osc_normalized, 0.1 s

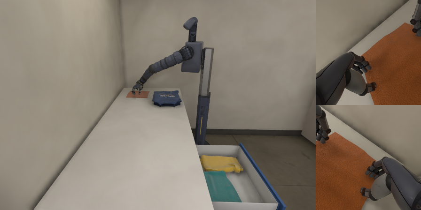R 685 -197 843, -6 15 -99, 94 35 0, 36, tips 15 21 125, 21 72 126, 4 72 125, -12 72 122, -28 75 109. L 641 -16 843, 0 -5 -100, -98 -20 1, 36, tips 15 -21 124, 21 -72 125, 4 -72 125, -13 -73 121, -27 -75 110. Base. Camera -163 1764 1487, 27 -88 -38, -96 -30 0

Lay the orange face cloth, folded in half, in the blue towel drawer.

[0.000, 0.000, -0.024, 0.000, 0.000, 0.000, 0.25, 0.000, 0.000, 0.000, 0.000, 0.000, 0.000, 0.000, 0.000, 0.000, 0.000, 0.000, 0.000, 0.000, 0.000, 0.000, 0.004, -0.005, -0.021, 0.000, 0.000, 0.000, 0.25, 0.000, 0.000, 0.000, 0.000, 0.000, 0.000, 0.000, 0.000, 0.000, 0.000, 0.000, 0.000, 0.000, 0.000, 0.000, 0.000, 0.000, 0.000]
